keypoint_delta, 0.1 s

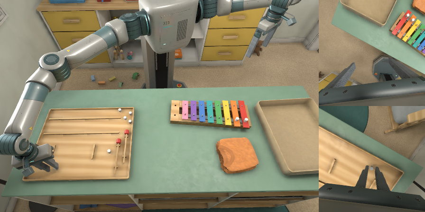R -490 824 244, 0 100 0, -93 0 -36, 25. L 508 631 800, 0 100 0, -79 0 -61, 128. Base. Camera 1658, -1 82 57, 100 1 0

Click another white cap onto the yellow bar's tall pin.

R498519506501500499501500498 B500500500
